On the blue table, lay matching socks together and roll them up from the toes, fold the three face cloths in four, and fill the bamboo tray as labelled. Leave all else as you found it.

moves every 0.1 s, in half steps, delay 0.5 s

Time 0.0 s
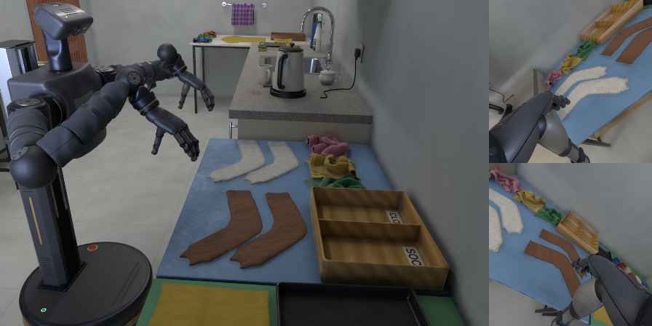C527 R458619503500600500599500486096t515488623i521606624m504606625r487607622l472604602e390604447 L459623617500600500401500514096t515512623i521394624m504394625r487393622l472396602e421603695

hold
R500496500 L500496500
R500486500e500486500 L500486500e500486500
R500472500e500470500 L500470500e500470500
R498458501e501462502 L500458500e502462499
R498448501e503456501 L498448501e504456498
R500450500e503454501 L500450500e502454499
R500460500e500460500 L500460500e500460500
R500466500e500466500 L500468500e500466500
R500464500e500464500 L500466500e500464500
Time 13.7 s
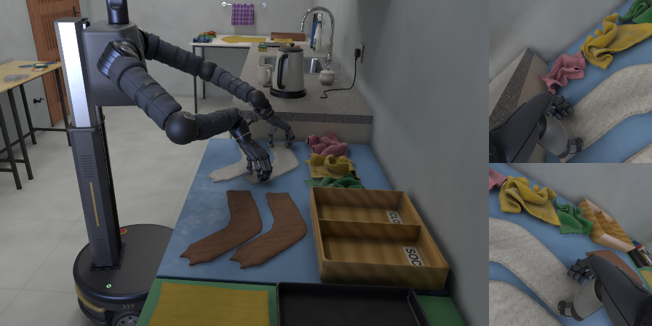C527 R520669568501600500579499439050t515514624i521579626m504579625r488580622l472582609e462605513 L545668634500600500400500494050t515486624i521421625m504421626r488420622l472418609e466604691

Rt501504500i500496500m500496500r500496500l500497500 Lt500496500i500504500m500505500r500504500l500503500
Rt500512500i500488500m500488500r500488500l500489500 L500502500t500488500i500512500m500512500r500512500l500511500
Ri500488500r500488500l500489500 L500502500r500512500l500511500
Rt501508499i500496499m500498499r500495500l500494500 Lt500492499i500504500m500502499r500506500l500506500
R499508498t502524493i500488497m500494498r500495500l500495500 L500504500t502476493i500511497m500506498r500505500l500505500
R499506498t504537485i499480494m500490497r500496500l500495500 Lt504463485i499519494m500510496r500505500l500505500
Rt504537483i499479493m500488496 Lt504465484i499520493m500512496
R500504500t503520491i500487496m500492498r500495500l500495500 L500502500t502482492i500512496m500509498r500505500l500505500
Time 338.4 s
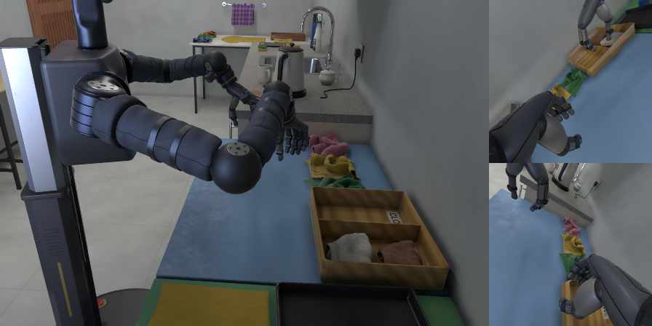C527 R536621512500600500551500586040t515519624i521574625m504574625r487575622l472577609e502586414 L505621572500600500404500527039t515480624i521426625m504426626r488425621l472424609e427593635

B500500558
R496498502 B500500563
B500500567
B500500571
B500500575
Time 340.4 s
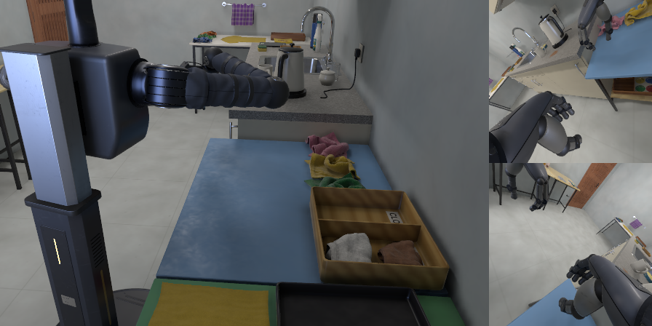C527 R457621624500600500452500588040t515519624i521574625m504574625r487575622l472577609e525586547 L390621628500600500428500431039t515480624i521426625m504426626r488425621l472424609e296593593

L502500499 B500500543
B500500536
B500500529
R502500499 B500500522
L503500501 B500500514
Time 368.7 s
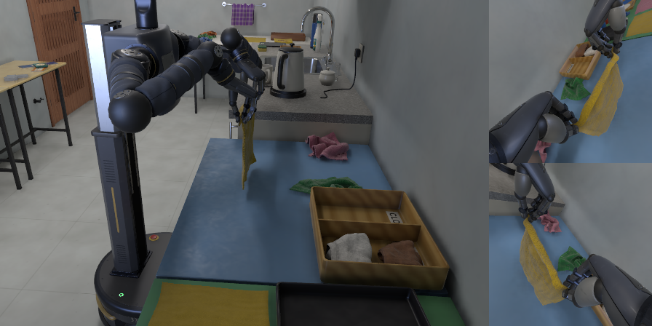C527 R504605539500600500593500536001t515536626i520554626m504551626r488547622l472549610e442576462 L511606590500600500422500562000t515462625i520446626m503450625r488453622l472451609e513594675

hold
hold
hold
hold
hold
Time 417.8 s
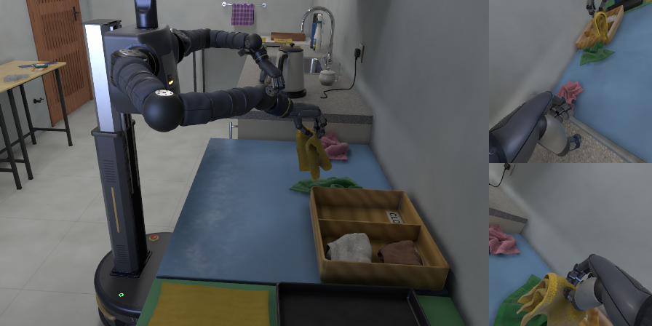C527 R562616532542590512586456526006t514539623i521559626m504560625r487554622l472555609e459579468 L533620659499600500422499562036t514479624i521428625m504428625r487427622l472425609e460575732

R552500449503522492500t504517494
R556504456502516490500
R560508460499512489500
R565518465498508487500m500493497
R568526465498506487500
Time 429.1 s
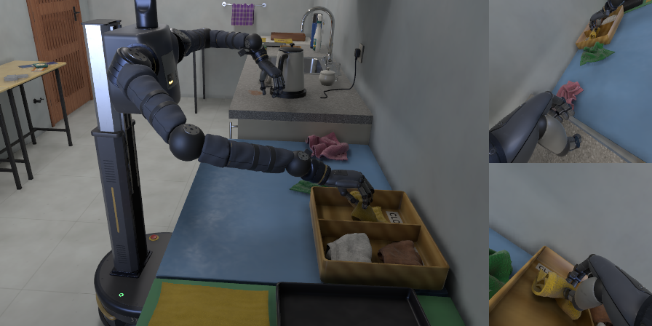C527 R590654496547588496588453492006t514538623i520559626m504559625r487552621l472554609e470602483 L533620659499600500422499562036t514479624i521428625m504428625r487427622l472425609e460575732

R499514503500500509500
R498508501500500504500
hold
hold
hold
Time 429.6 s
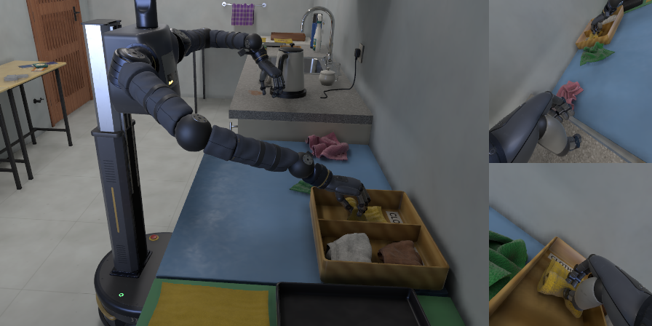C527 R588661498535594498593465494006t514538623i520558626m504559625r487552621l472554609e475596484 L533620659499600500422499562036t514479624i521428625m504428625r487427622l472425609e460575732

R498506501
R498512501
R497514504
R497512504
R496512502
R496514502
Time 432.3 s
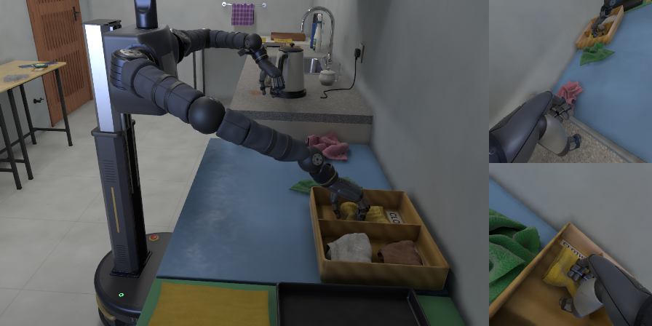C527 R583665498510599499599490494044t515520625i521579624m504579624r488574621l472577609e482586488 L533619659499600500422499562036t514479624i521428625m504428625r487427622l472425609e460576732

R502482499t500501500i500499500m501500500
R502468499502500499500t500504499i500497500m500498500r500499500l500499500
R502458499t500496500r500501500l501500500
R503450501500498500500t500496500i500496500m500495500
R499450503501496502500m500496500r500501500
R497452504501494502500
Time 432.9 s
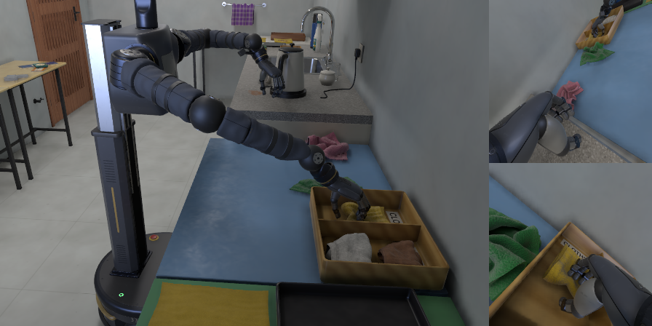C527 R583664498510599499599490494041t515523624i521579625m504580625r488575621l472577609e483584488 L533619659499600500422499562036t514479624i521428625m504428625r487427622l472425609e460575732

R496454505501494502500l499500500
R494452505501494502500
R493452508501492502500e490470489
R493460508
R494472505500496500500
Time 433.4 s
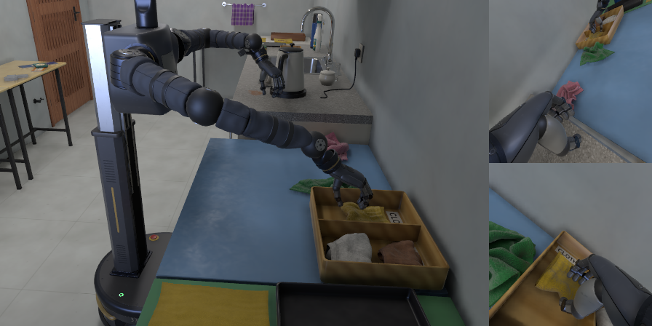C527 R584651499510600500599490497040t515520624i521574625m504575625r488575621l473577609e480579485 L533620659499600500422499562036t514479624i521428625m504428625r487427622l472425609e460575732

R496486505
hold
R500498500
hold
hold
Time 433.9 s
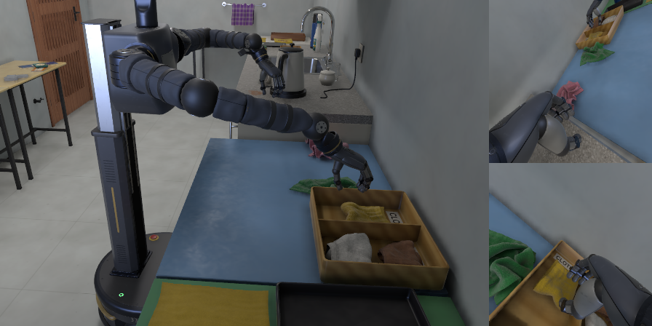C527 R582640501509600501600491502040t515519624i521574625m504575625r488575621l472577609e478573482 L533619659499600500422499562036t514479624i521428625m504428625r487427622l472425609e460575732

hold
R490500512t500501500i500499500m500499500r500496500l500496500 L503500489500502500500r500502500l500502500
R481502528498502501500t500506500i500497500 L506500477500506500500t501494500i500502500m500501500
R468502543498504501500t500503500m500497500r500498500 L510500463500508500500t501498500m500502500
R460502554501504502500t500505500m500499500r500498500 L513502455499510498500t501494500i500503500
R458502558501506502500t501512497i500493499m500496499r500499500 L513504451499510498500t500501500i500501500
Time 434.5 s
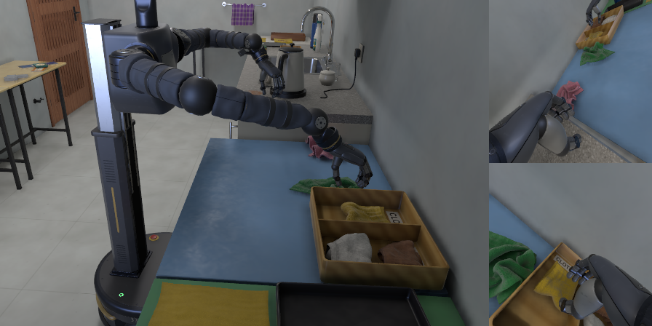C527 R582639501509600501600491502040t515519624i521574625m504575625r488575621l472577609e478572482 L533620659499600500422499562036t514479624i521428625m504428625r487427622l472425609e460575732

R460502558t500502500i500499500m500499500 L511506452500510500500t500494500i500502500m500501500
R464502557500504500500t501508498i500495499m500497499e500494500 L512506453500512500500t500503500i500499500
R465504554501506502500t499493502i500502501m500500501e504496503 L513508455500512500500
R466504553499506503500e505498504 L513508455500510500500
R467506550499504503500t499495502m500501501r500499500l500499500e508500507 L511508456499510498500t500501500r500501500l500501500
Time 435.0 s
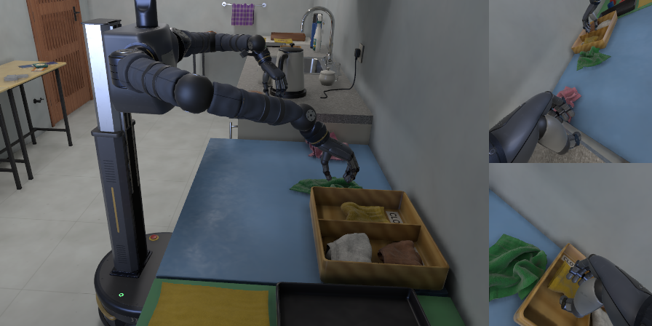C527 R572639514508600500600492498025t515529623i521568625m504571625r488571621l472573609e475570479 L536620648500600500427500569030t515475624i521430625m504430625r487429622l472427609e469581728

R469506549501504502500t500498500m500499500 L510510459501512497500t500494500i500502500m500501500
R471508549500506500500 L510512459500512500500t500499500i500501500
R472518550500506500500 L509516457500510500500t500494499i500503500m500502500
R473530552500504500500 L510518459500510500500t500502500i500500501m500500501
R472542550501504502500 L510524459500512500500m500499500
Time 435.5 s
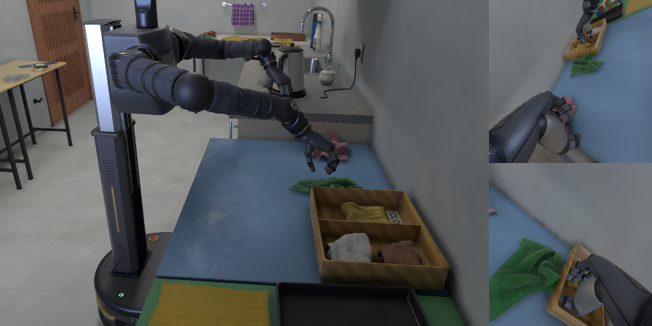C527 R562640529507600499600493494031t515524625i521570626m504571626r488570621l472573609e476569480 L539622635500600500435500576032t515477624i521429625m504430625r487430622l472427609e481588721

R474550549501504502500 L510526459500512500500i500499500m500499500
R479556542500504500500e523530527 L510528461499512498500t500502501
R482560534500504500500e521532528 L508526467499512498500
R489562522500504500500e513536520 L505524470500512500500
R494560510500504500500e509538518 L505520475500510500500
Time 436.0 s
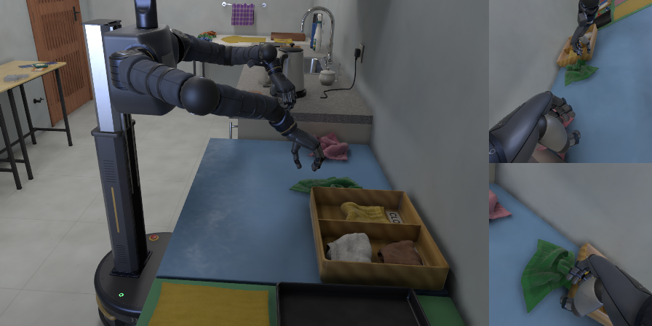C527 R555647541507600499599493489031t515524624i521570626m504570625r488570621l472572609e480574483 L542627625500600500443500582028t515474624i521431626m504431626r487430622l472428609e489593713

R499550503e504532512 L504514482500508500500
R502538499e502522508 L501508488500506500500
R500518500 L500504496
hold
R500500500
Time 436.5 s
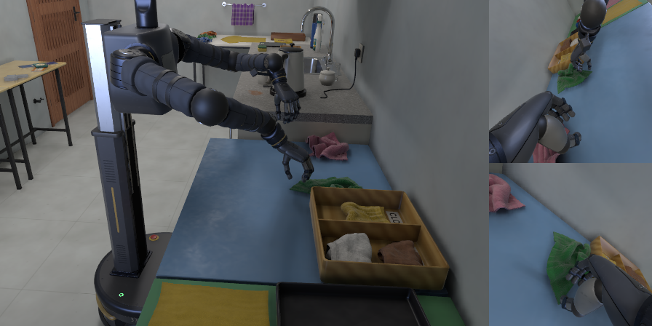C527 R551664549506600499599493485031t515524624i521570626m504570625r488570621l472572609e484584490 L544634616500600500453500588030t515476625i521431625m504431625r487430622l472428609e494598706

hold
hold
R500502500
hold
R498504501
R500506500
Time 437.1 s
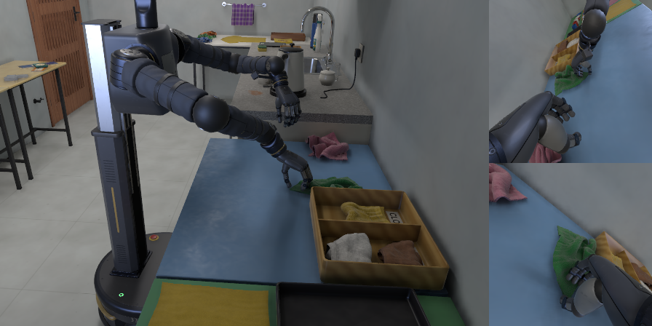C527 R552668549507600499599493485031t515524624i521570626m504570625r488570621l472572609e484587491 L545635615500600500454500589030t515476625i521431625m504431625r487430622l472428609e495599704

R500506500
hold
Ri500499499 L502500499
hold
hold
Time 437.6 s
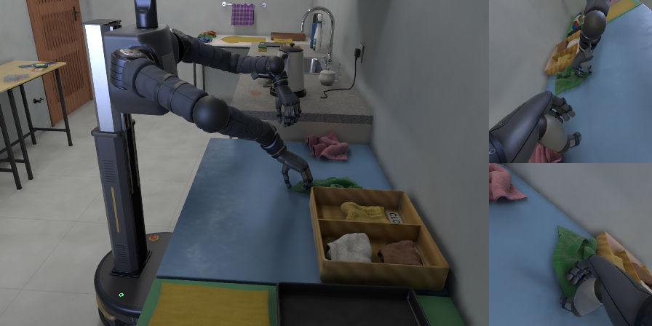C527 R552669549507600499599493485031t515524624i521570626m504570625r488570621l472572609e484587491 L544635615500600500454500589030t515476625i521431625m504431625r487430622l472428609e495599704

hold
R499508498t501501500
hold
R499506498t501504500i500497500m500495500r500496500l501495500
hold
Rt500504500i500497501m500495500r500496500l500495500
Rt500504500i500497501m500495500r500496500l500495500
Rt500504500i500496500m500495500r500496500l500495500
R499508498t500504500i500494500m500495500r500496500l500495500
Rt500505500i500494500m500495500r500496500l500495500
Rt500505500i500495500m500495500r500496500l500495500
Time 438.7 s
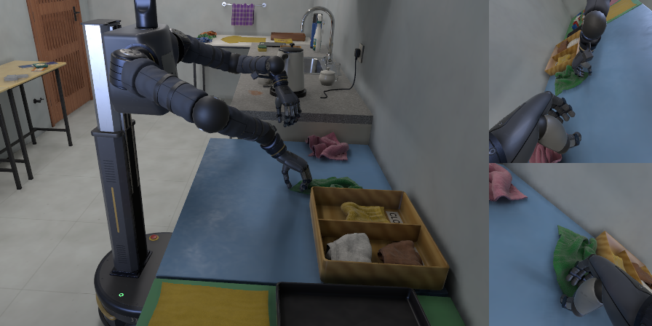C527 R551669549507600499599493485024t515526624i521566625m504565625r488566621l473568609e484587491 L544635615500600500454500589030t515476625i521431625m504431625r487430622l472428609e495599704

Rt500505500i500494500m500495500r500496500l500495500
Rt500506500i500494500m500495500r500496500l500495500
Rt500506500i500494500m500495500r500496500l500495500
R499506498t500506500i500493499m500495500r500496500l500495500
Rt500507500i500493499m500495500r500496500l500494500
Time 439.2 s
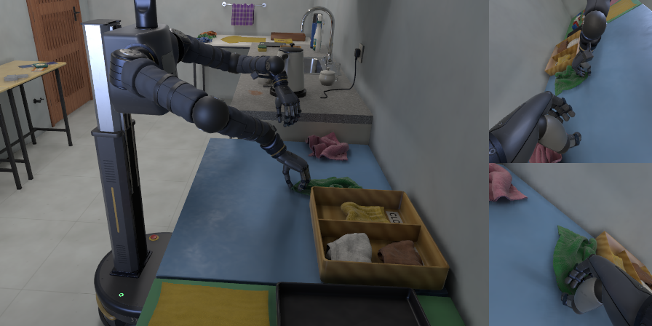C527 R552669549507600499599493485013t515531625i521559626m504558625r488560621l472560609e484587491 L544635615500600500454500589030t515476625i521431625m504431625r487430622l472428609e495599704

R497508499t500508499i500493498m500495500r500496500
Rt500510499m500494500r500496500
Rt500510497i500497499m500497498r500494500
R497508499t501519494i499494498m500495497
Rt502526490i499490496m501492496
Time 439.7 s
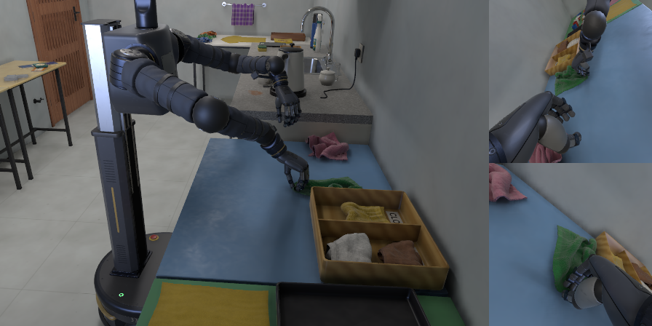C527 R552668549507600499599493485001t515535626i521551626m504552626r488554621l472552609e484587491 L544635615500600500454500589030t515476625i521431625m504431625r487430622l472428609e495599704

Rt502527489i499488495m501491496
hold
hold
R499508498i496492496
hold
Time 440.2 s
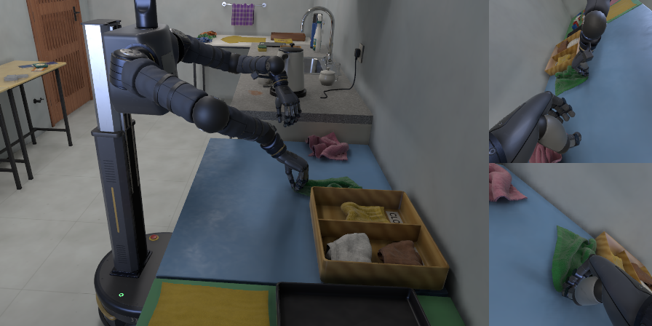C527 R552668549507600499599493485000t516539625i521548625m503551626r488547621l472549609e484587491 L544635615500600500454500589030t515476625i521431625m504431625r487430622l472428609e495599704

hold
Ri498490495
hold
R500500500500500500500
R498492501501500502500
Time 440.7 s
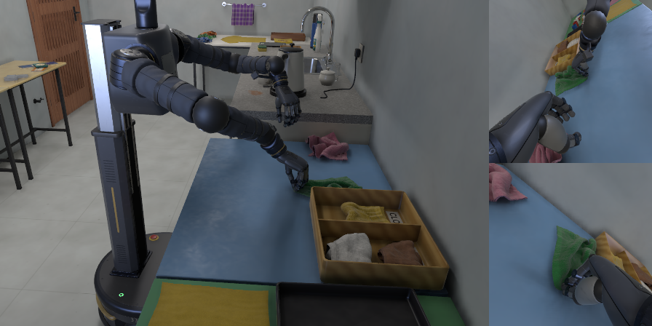C527 R552668549507600499599493485000t515540625i521547625m503551626r488547621l472549609e484587491 L544635615500600500454500589030t515476625i521431625m504431625r487430622l472428609e495599704

R492482502i496491496
R486466503501500502500
R479456504500500504500
R471456504500498504500i499488495
R463462503500496504500e488472481
R456468502501494506500e485474479
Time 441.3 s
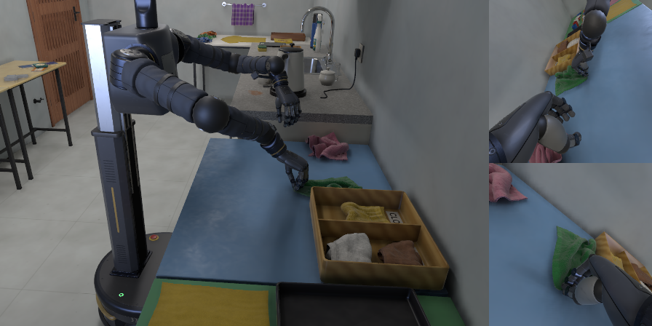C527 R551667549506600499599494485000t516541625i523546624m503551626r488547621l472549609e484586490 L545635615500600500454500589030t515476625i521431625m504431625r487430622l472428609e495599704

R449472501501494506500e482478478
R446478500500494504500e479486477
R447486498500494504500e479486477
R450492494502492504500
R451494491501490502500
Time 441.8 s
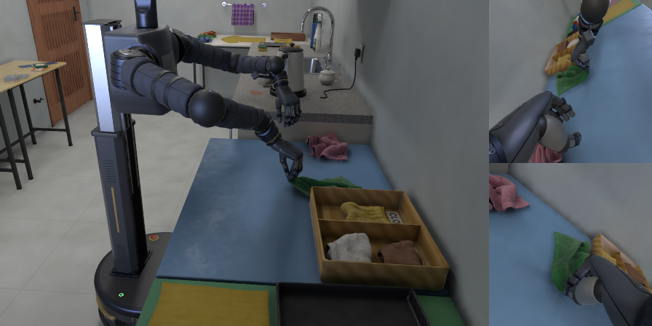C527 R544657550503600499599497487000t514541625i518549625m503551626r488547621l472549609e481579485 L545635615500600500454500589030t515476625i521431625m504431625r487430622l472428609e495598704

R452496484500488500500
R451498478500490500500
R450500472501490502500
R452500468499490503500
R461500473500492500500
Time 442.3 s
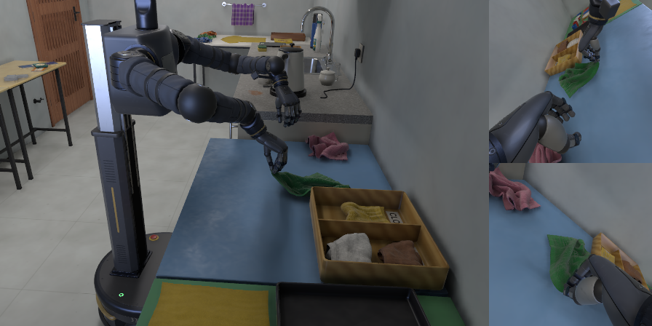C527 R529652549500600500600500494000t514541625i518549625m503551626r488547621l472549609e474577479 L545635615500600500454500589030t515476625i521431625m504431625r487430622l472428609e495599704

R472500481500494500500
R486500489
hold
R500500500
Re503492501
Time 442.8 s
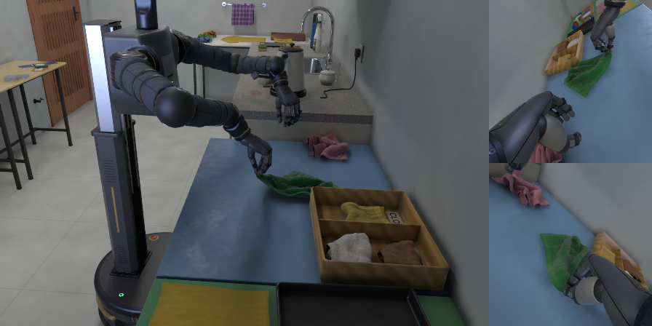C527 R516652542499600500600501504000t514541625i518549625m503551626r488547621l472549609e461576470 L545635615500600500454500589030t515476625i521431625m504431625r487430622l472428609e495599704

hold
hold
hold
hold
L501504484
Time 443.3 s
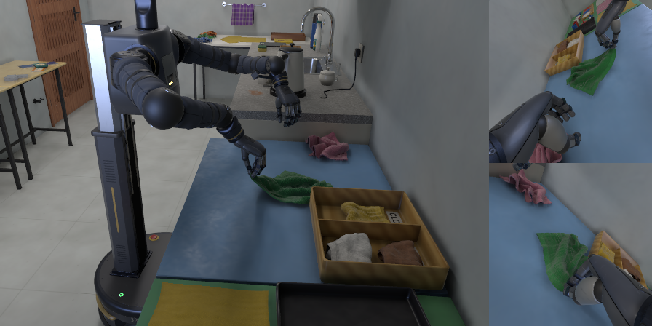C527 R513652540499600500600501506000t514541625i518549625m503551626r488547621l472549609e459576468 L545635615500600500454500589030t515476625i521431625m504431625r487430622l472428609e495599704

L502510468497502499500
L501518450
L500526439496502497500
L500530435
L499532437497502499500
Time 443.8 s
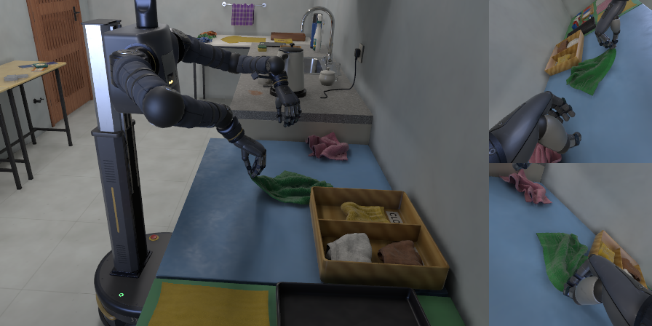C527 R513652540499600500600501506000t514541625i518549625m503551626r488547621l472549609e459575468 L545635613500600500454500589030t515476625i521431625m504431625r487430622l472428609e496599703

L498534438496502497500
L499538440496502497500
L497540441
L497540441496500497500
L494544440
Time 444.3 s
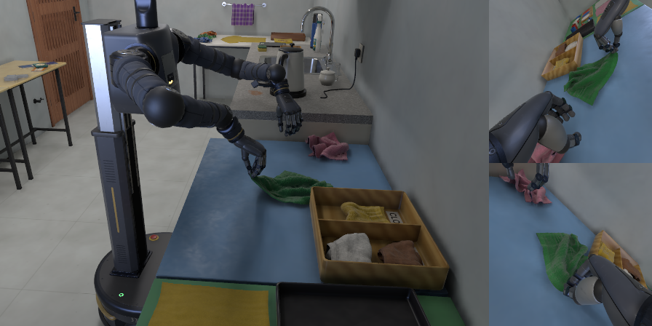C527 R513652540499600500600501506000t514541625i518549625m503551626r488547621l472549609e459575468 L545642597501600497456503590030t515476625i521431625m504431625r487430622l472428609e501605692

L493548443497500499500
L496552457497500499500
L497556477
L500550491
L502540499
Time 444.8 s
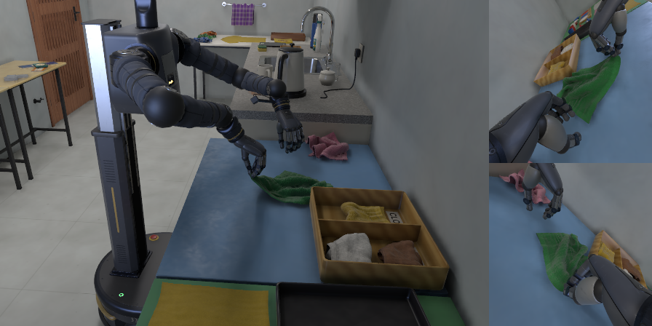C527 R513652540499600500600501506000t514541625i518549625m503551626r488547621l472549609e459575468 L544652582502600495457506590030t515476625i521431625m504431625r487430622l472428609e503613679

L501520502
hold
L500500500
hold
hold
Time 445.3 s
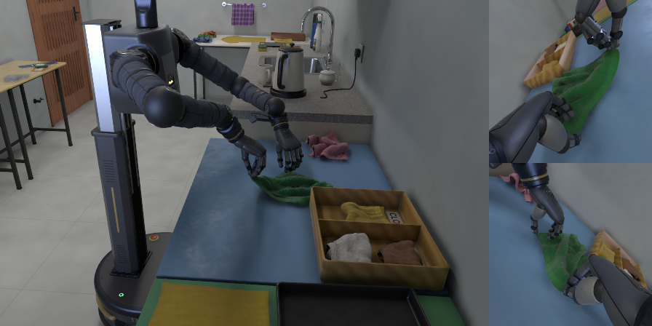C527 R513652540499600500600501506000t514541625i518549625m503551626r488547621l472549609e459575468 L544667574503600494457507590030t515476625i521431625m504431625r487430622l472428609e501619672

L498502501
hold
L500502500
L500502500
L500504500
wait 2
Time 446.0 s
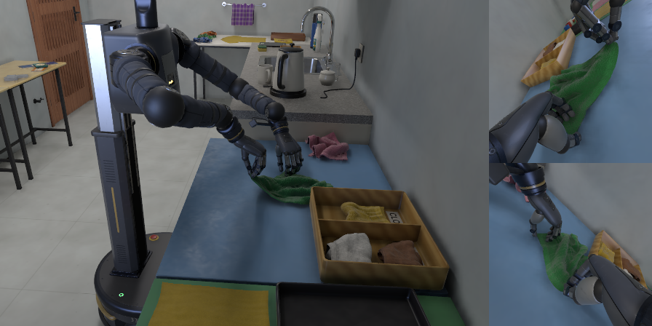C527 R513652540499600500600501506000t514541625i518549625m503551626r488547621l472549609e459575468 L544668575503600494457507590030t515476625i521431625m504431625r487430622l472428609e501619673

L500504500
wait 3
L500506500
Lt500494500i500505500m500505500r500506500l500505500
Lt500494500
Li500505500m500505500r500506500l501505500
Lt500494500i500505500m500505500r500506500l501506500
Lt500494500i500505500m500505500r500506500
Lt500494500i500505500m500505500r500506500l500505500
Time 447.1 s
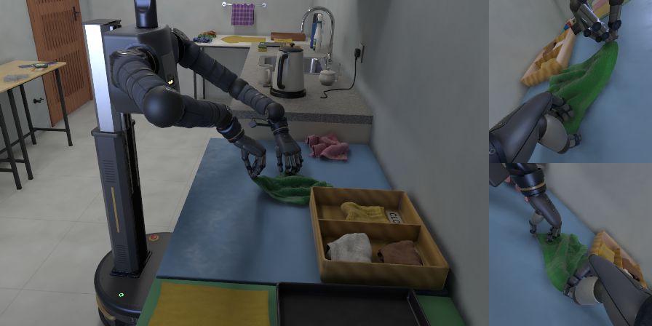C527 R513652540499600500600501506000t514541625i518549625m503551626r488547621l472549609e459575468 L544668574503600494457507590030t515476625i521431625m504431625r487430622l472428609e501619672

Lt500494499i500505500m500505500r500506500l500505500
Lt500493499i500505500m500505500r500506500l500505500
Li500505500m500505500r500506499l500505500
L499506503500500500500t500496500i500506500m500505500r500506499l500505500
Lt500496500i500506500m500505500r500506500l500505500
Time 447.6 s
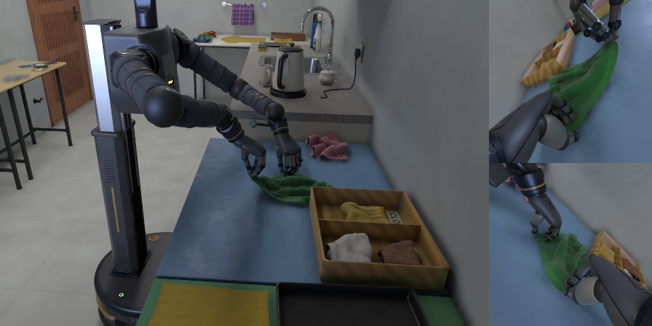C527 R513652540499600500600501506000t514541625i518549625m503551626r488547621l472549609e459575468 L544668574503600494457507590013t515468625i521439625m504440625r487441622l473437609e501619672

L499508503t500495500i500507499m500506500l500505500
Lt500493499i500508498m500506499l500505500
Lt500497499i500504499m500507499l500504500
Lt500488496i499508497m501504498
Lt501479493i499512496m501506497
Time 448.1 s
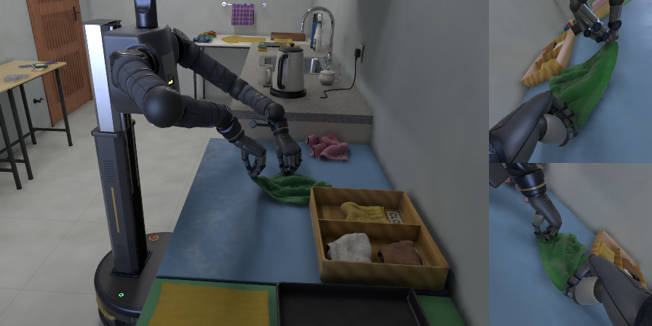C527 R513652540499600500600501506000t514541625i518549625m503551626r488547621l472549609e459575468 L544668574503600493457508590003t515463625i521445626m504445626r487450621l472444609e500620672

L500508504t502472489i498515494m501507496
hold
L499508503
hold
hold
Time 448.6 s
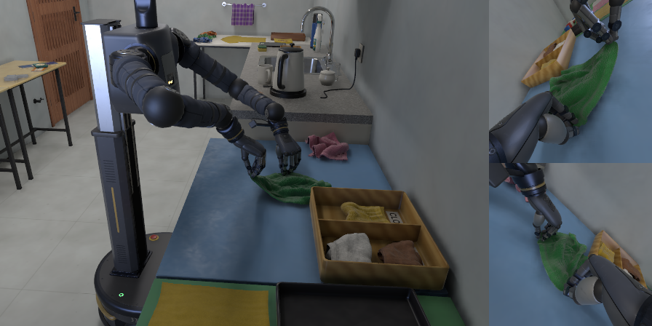C527 R513652540499600500600501506000t514541625i518549625m503551626r488547621l472549609e459575468 L544668574503600493457508590000t516463625i522448626m504449626r487453622l472451609e500620672

hold
R502498499500498500500 L499500503503498501500
R499496498500496500500 L500492504
R498494496500496500500 L500478504503496501500
R496492497502494499500 L497466504503494501500
R496490497502494499500 L494462505504492503500
R496490497500494500500 L492464506504492503500
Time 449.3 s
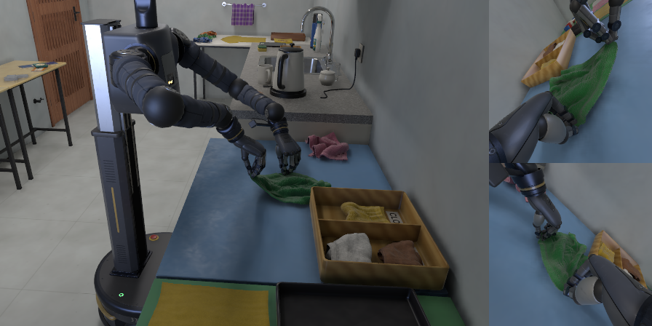C527 R513651540499600500600501506000t514541625i518549625m503551626r488547621l472549609e459575468 L544668574503600494457507590000t514463625i519447626m504449626r487453622l472451609e501620672

R496488497500494500500 L493464508503490501500
R496488497500494500500 L492464511503490501500
R496488497500496500500 L491466513503490501500
R495488498500496500500 L491468513503492501500
R496490500500496500500 L492474511501494502500
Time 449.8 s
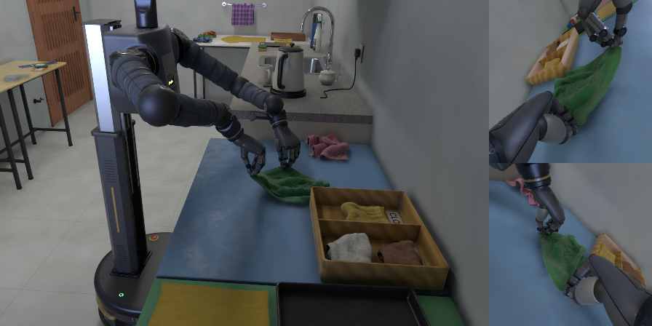C527 R513649539500600500599500511000t514541625i518549625m503551626r488547621l472549609e456574467 L543660576502600497452504588000t514463625i519447626m504449626r487453622l472451609e502617674

R497494499500496500500 L493480508501494502500
R499496498 L496490506
hold
hold
hold
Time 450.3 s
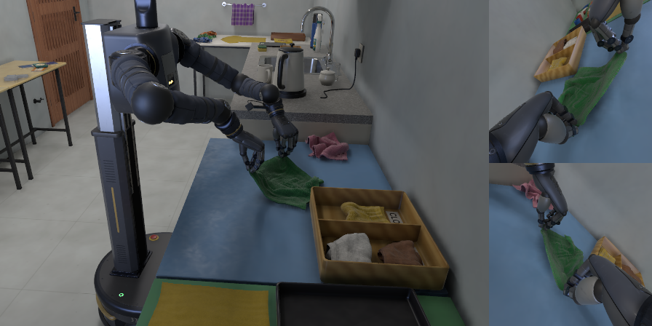C527 R512646539500600500599500516000t514541625i518549625m503551626r488547621l472549609e453572466 L540651579501600499444502583000t514463625i519448626m504449626r487453622l472451609e503615676

hold
hold
hold
hold
hold
